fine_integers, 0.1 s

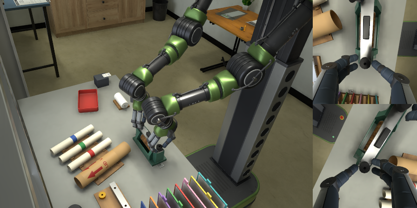R 558 -78 99, 1 12 -99, 82 57 8, 30, tips 0 -24 146, 12 24 147, -12 23 146. L 560 75 97, 8 -11 -99, -99 7 -8, 31, tips 0 24 146, 12 -24 147, -12 -23 147. Base. Camera 1007 665 921, -44 -63 -63, -85 53 7
55752,-7765,9881,-14169,-27413,-1770,3047,0,-2438,14577,1152,2361,14669,-1152,2277,14611,55970,7503,9734,21123,-22879,2092,3085,0,2442,14573,1152,-2360,14685,-1152,-2346,14667,0,0,0

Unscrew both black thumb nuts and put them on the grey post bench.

55611,-7802,9874,-22738,-21315,-1942,3099,0,-2430,14581,1152,2401,14664,-1151,2288,14605,55938,7525,9818,11979,-28250,1700,3053,0,2433,14577,1152,-2349,14691,-1151,-2292,14657,-14,5,1
